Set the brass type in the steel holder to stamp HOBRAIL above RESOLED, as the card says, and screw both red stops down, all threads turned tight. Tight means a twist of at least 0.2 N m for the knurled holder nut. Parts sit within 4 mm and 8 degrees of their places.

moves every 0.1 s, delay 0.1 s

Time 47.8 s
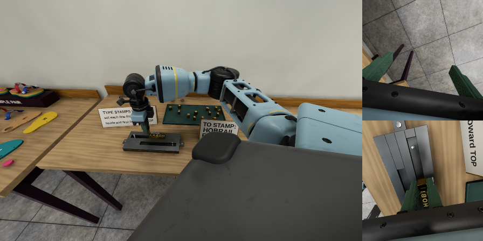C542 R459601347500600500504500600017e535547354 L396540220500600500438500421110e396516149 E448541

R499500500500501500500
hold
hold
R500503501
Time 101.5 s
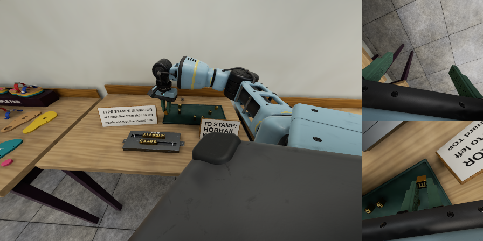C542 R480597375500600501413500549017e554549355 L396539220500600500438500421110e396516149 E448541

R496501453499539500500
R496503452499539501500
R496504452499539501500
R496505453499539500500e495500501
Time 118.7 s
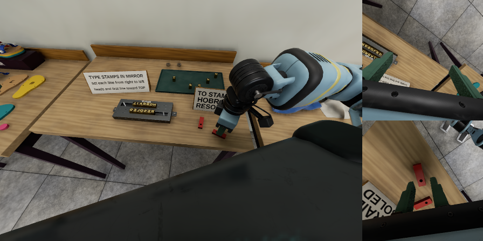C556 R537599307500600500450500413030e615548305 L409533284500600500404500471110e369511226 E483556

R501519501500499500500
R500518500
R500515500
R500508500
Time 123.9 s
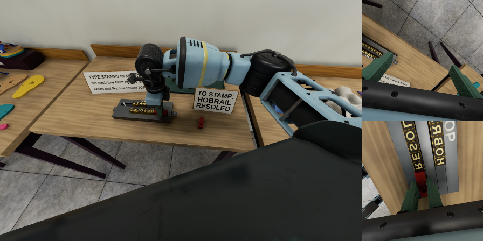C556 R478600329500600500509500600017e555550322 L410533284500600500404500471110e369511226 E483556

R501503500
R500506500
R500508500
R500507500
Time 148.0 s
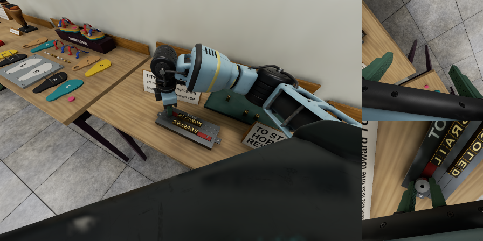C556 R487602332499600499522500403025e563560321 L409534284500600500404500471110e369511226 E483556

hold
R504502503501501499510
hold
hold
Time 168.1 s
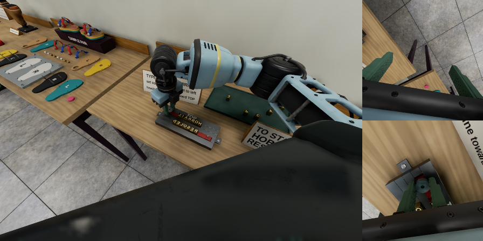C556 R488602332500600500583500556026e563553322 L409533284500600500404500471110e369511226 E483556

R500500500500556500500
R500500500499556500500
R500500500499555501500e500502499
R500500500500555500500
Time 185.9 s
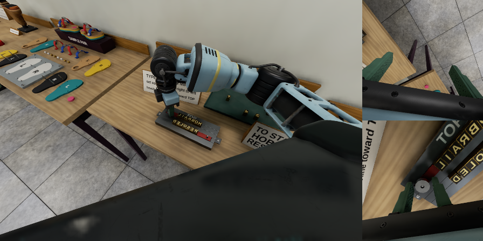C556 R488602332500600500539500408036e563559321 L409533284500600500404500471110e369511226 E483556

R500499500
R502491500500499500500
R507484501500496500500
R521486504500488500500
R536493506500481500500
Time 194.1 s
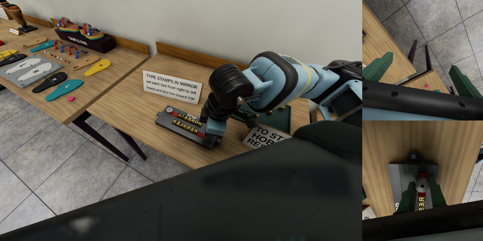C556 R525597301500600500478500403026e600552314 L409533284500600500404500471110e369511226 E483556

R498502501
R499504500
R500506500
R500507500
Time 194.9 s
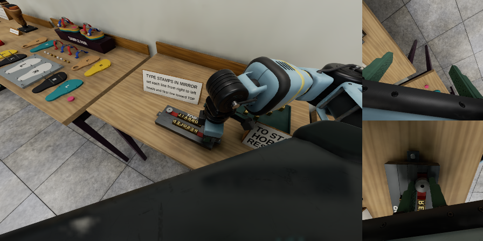C556 R524601301500600500478500403026e599554314 L409533284500600500404500471110e369511226 E483556

hold
R500501500
R500502500500504500500
R500503500500522500500
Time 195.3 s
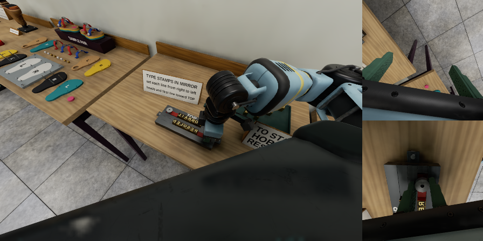C556 R524601301500600500475500403025e600554314 L409533284500600500404500471110e369511226 E483556

R500503500499541500500
R500503500499551500500
R499502500499553500500e500503499
R499502499499553500500
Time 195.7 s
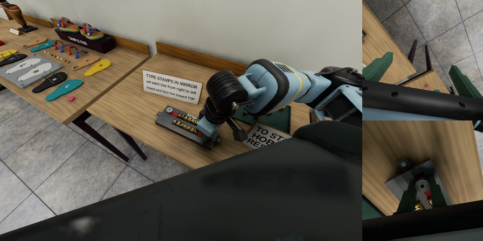C556 R524602302500600500419500441025e599556313 L409533284500600500404500471110e369511226 E483556

R499502499499553501500
R499502499499553501500
R498502499499553501500
R498502499499554501500e499503500
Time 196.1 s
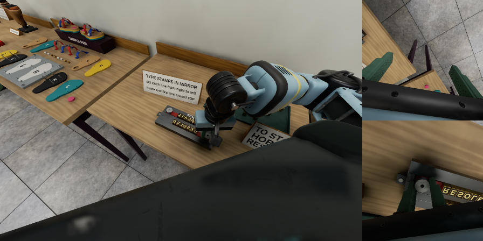C556 R524602302501600501401500516025e599558313 L409534284500600500404500471110e369511226 E483556

R497502499499554501500
R497502499499553501500
R497502499499553501500
R497502499499553501500
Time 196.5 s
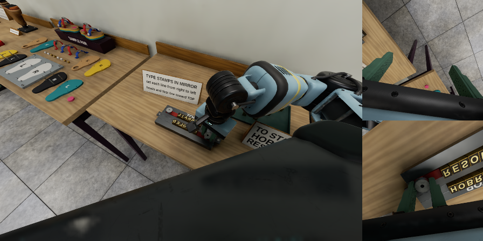C556 R525602301501600500442500582025e599559313 L409533284500600500404500471110e369511226 E483556

R496502500499553501500e500503499
R496502500500553501500
R496502500500554501500
R496502501500554501500
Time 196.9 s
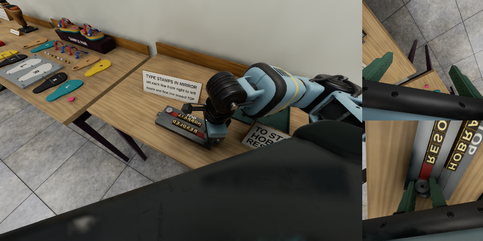C556 R525602301501600500518500598025e599561312 L409534284500600500404500471110e368511226 E483556

R496502501500553501500
R496502501500554501500e499504500
R496502502500554501500
R496502502500553501500e501498501
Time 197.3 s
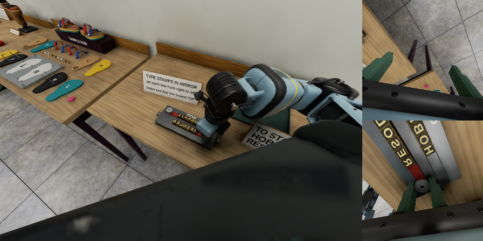C556 R524602301501600500582499557025e598563312 L409533284500600500404500471110e368511226 E483556

R497502502500553501500e501493501
R497502502500553501500
R497502502500553501500
R498502502500553501500
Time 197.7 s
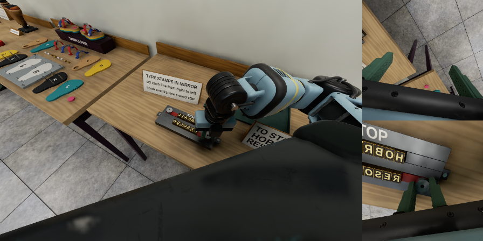C556 R524602301501600500598499481025e598562312 L409533284500600500404500471110e369511226 E483556

R498502502500554501500e500504499
R498501502500554501500
R499501502500549501500
R499501502500532500500
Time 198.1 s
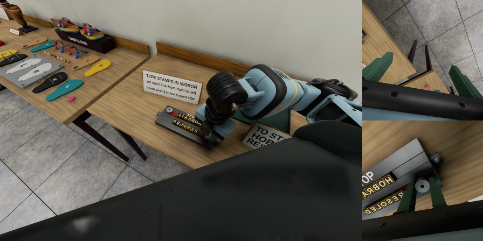C556 R524602301500600500557500418025e598564312 L409533284500600500404500471110e369511226 E483556

R499501502500512500500
hold
hold
R499501502500500500510
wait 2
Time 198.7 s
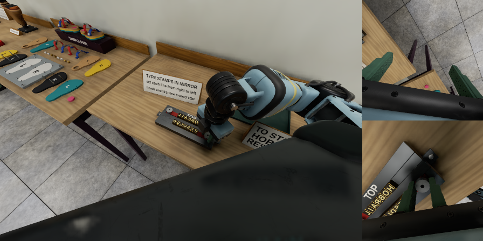C556 R524602301500600500548500413025e598564312 L409533284500600500404500471110e369511226 E483556

hold
hold
hold
R500501500
hold
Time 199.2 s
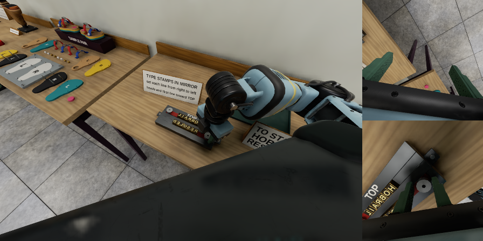C556 R524602301500600500548500412035e598564312 L409533284500600500404500471110e369511226 E483556

R500500499500488500500
R500500500500466500500
R500500500501450500500e503493501
R500500500501446501500
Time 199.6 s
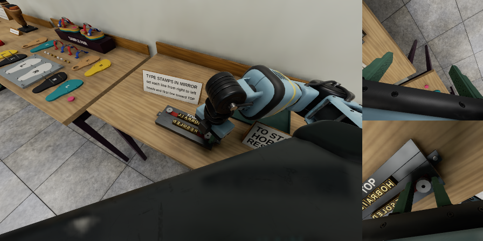C556 R524602301500600500574500433035e598563312 L409533284500600500404500471110e369511226 E483556

R500500500501445500500
R500500500501445500500
R500500500500444500500
R500500500500445500500e501493502
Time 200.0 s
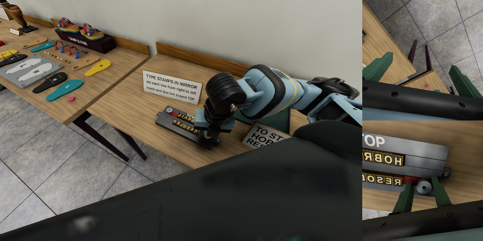C556 R524603301500600500600500510035e599562312 L409534284500600500404500471110e369511226 E483556

R500500500501445500500
R500500500501446500500
R500500500501445500500
R500500500501445500500
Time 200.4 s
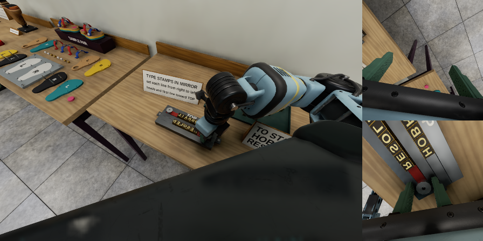C556 R524602301500600500560500580035e599559313 L409533284500600500404500471110e369511226 E483556

R500500500501445500500e501493501
R500500500500445500500
R500500500500444500500
R500500500501445500500
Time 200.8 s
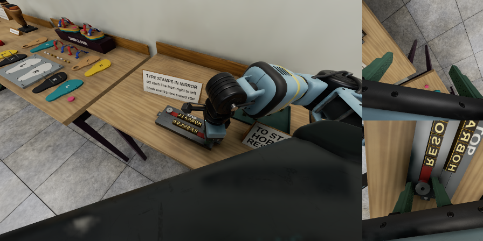C556 R524602301500600500481500598035e599557313 L409533284500600500404500471110e369511226 E483556

R500500500501446500500
R500500500500445500500
R501500500500445500500e501495500
R501500500501445500500
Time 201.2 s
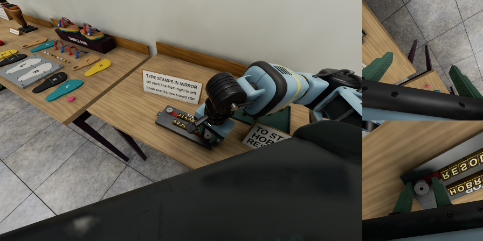C556 R524602301500600500415500553035e600556313 L409533284500600500404500471110e369511226 E483556

R500500500501444500500
R499500500501444500500
R499500500501446500500e500494502
R500500500501445500500
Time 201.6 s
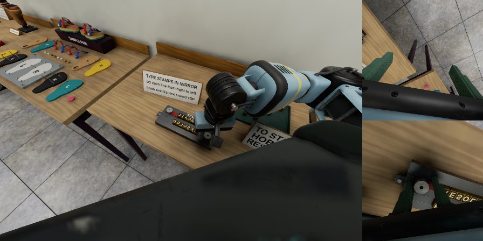C556 R524602301500600500404500472035e599554314 L409534284500600500404500471110e369511226 E483556

R501499500500445500500
R500500500500445500500
R500500500501457500500
R500499499501479500500
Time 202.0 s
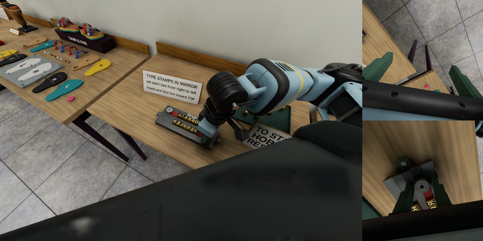C556 R524602301500600500454500411035e600553314 L409533284500600500404500471110e369511226 E483556

R501498499
hold
R500500500
R500500500500500500465
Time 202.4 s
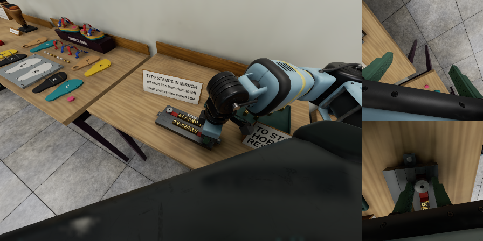C556 R524602301500600500463500407035e600553314 L409533284500600500404500471110e369511226 E483556

hold
R500500500
hold
R499500499500504500500
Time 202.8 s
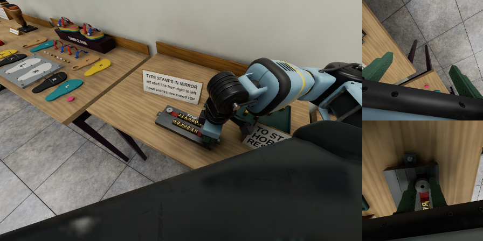C556 R524602301500600500463500407026e600553314 L409533284500600500404500471110e369511226 E483556

R499500499499523500500e499498500
R499500499499544500500
R499500499499554500500
R499500499499556501500
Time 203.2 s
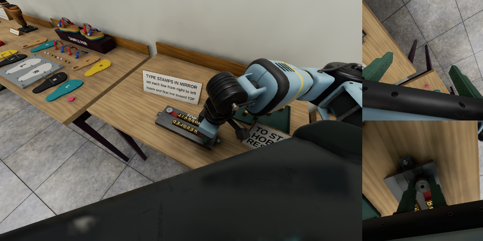C556 R524602301500600501427501431026e599554314 L409534284500600500404500471110e369511226 E483556

R499500499499556501500e500502500
R499500498499556501500
R499500498499556501500
R499500499499556501500
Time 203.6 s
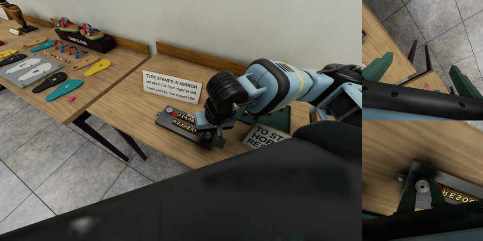C556 R524602301500600501400500508026e600554313 L409533284500600500404500471110e369511226 E483556

R499500499499556501500e500502499
R499500499499555501500
R499500499499556501500
R499500499499556501500
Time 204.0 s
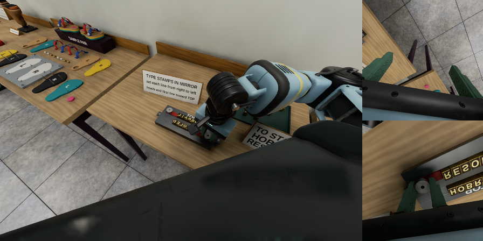C556 R524602301500600500439500579025e600556313 L409533284500600500404500471110e369511226 E483556

R499500499499556500500
R499500499499557500500e499502500
R499500499499557501500
R499500499499556501500
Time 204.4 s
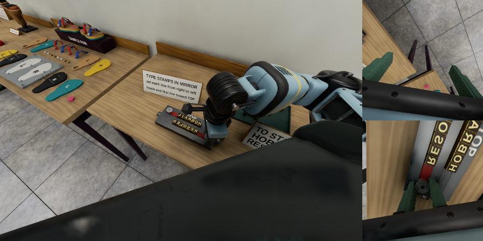C556 R524602301500600501518499598025e599558313 L409533284500600500404500471110e369511226 E483556

R499500499499555500500
R499500499499556500500e499503500
R499500499499556501500
R499500499499557501500
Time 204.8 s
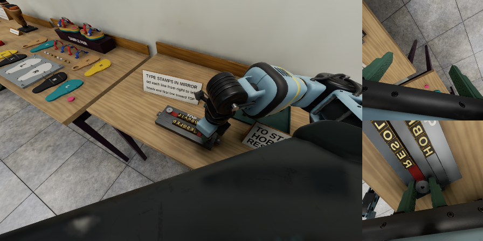C556 R524602301500600501585499553025e599560312 L409533284500600500404500471110e369511226 E483556

R499500499499556501500
R499500499499556501500e500503499
R499500499499555501500
R499499499499556501500
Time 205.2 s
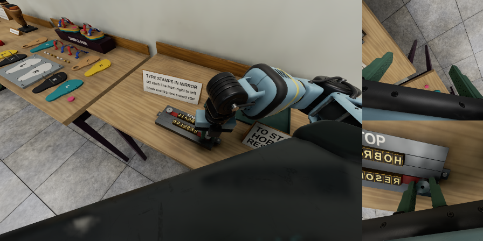C556 R524602301501600501596500473025e599562312 L409533284500600500404500471110e369511226 E483556

R498499499499556501500
R498499499499552501500e500502500
R498499499499533501500
hold
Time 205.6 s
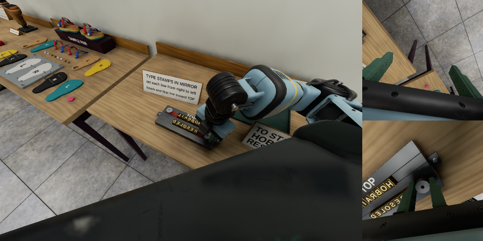C556 R524602301500600500551500414025e598563312 L409533284500600500404500471110e369511226 E483556

hold
hold
R498499499500501501510
hold
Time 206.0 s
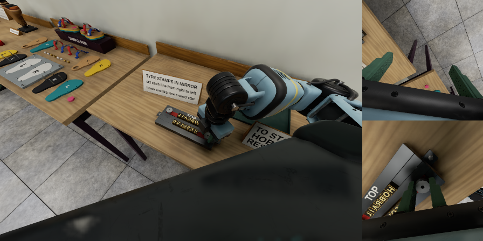C556 R524602301500600500546500411030e598563312 L409533284500600500404500471110e369511226 E483556

hold
hold
R501501500500487500500
R501501500500465500500
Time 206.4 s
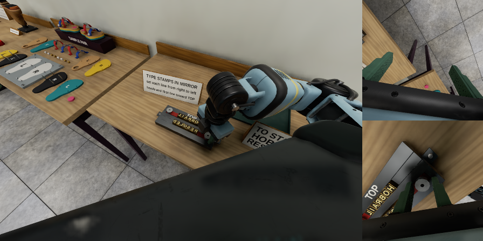C556 R524602301500600500553500415035e599563312 L409533284500600500404500471110e369511226 E483556

R500500500500450500500
R500499500501445500500
R500500500501445500500
R500500500501445500500e501493502
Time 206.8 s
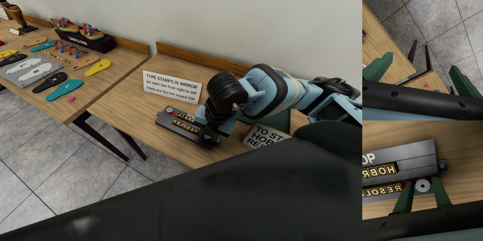C556 R524602301500600500597500477035e599562312 L409533284500600500404500471110e369511226 E483556

R500500500501445500500
R500500500501445500500
R500500500501445500500
R500500500501445500500
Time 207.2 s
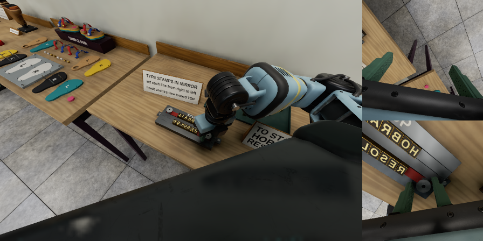C556 R524602301500600500583500556035e599559313 L409533284500600500404500471110e369511226 E483556

R500500500500444500500e501494501
R500500500500444500500
R500500501501445500500
R500500500501445500500
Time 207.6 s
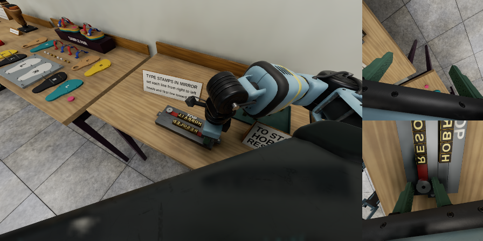C556 R524602301500600500513500599035e599558313 L409533284500600500404500471110e369511226 E483556

R500500500501445500500
R500500500501444500500e501493501
R500500500500445500500
R500500500500445500500
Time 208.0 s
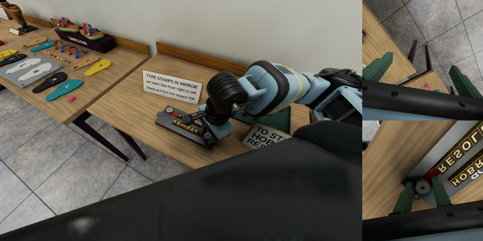C556 R524602301500600500436500577035e600556313 L409533284500600500404500471110e369511226 E483556

R500500500501444500500
R500500500501444500500
R500500500501444500500e500494501
R500500500501445500500
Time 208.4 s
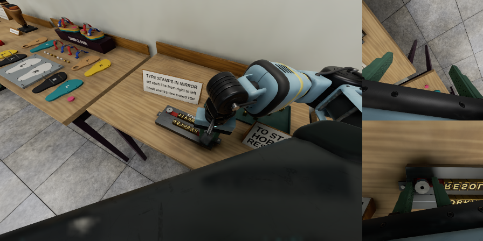C556 R524602301500600500400500503035e600554314 L409533284500600500404500471110e369511226 E483556

R500499500501445500500
R500500500500444500500
R500500500500445499500
R500500500501445499500e500496501
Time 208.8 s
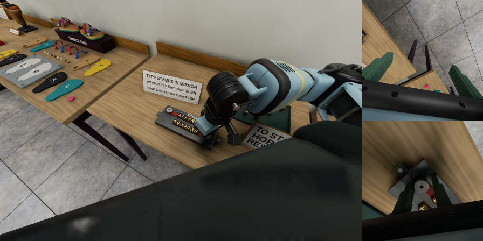C556 R524602301500600500430500428035e600553314 L409533284500600500404500471110e369511226 E483556

R500500500501457500500
R501501500500479500500
hold
hold
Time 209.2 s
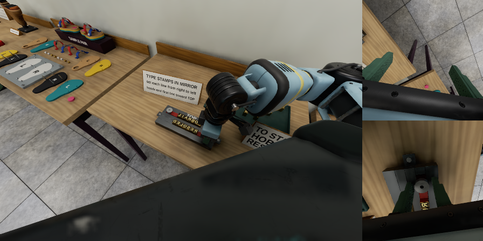C556 R524602301500600500463500407035e600553314 L409534284500600500404500471110e369511226 E483556

R500500501500500500465
hold
R500500500
hold
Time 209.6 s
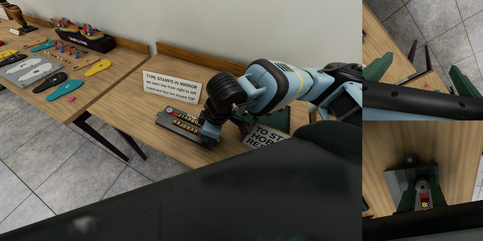C556 R524602301500600500463500407026e600553314 L409534284500600500404500471110e369511226 E483556

R500500499500504500500
R500500499500523500500
R500500499500544500500e500501500
R500500499499554500500
